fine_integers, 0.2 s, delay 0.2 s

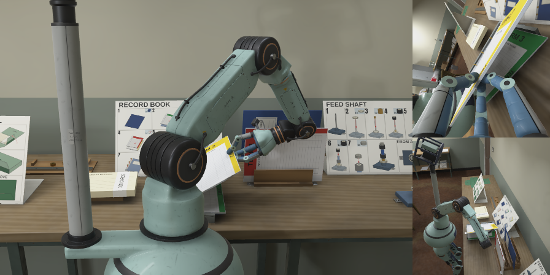R 371 -184 164, 2 90 -43, 1 -43 -90, 0, tips 0 -13 146, 5 3 145, -4 3 145. Base. Camera -890 -33 683, 94 -5 -34, -5 -100 1
37075,-18367,16443,-20134,-32,-273,0,0,-1269,14617,510,258,14512,-450,280,14508,0,0,0

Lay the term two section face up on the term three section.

36903,-14921,16465,-20072,416,-404,3235,0,1444,12851,-2490,-1499,11676,2529,-1446,11713,-22,13,-1
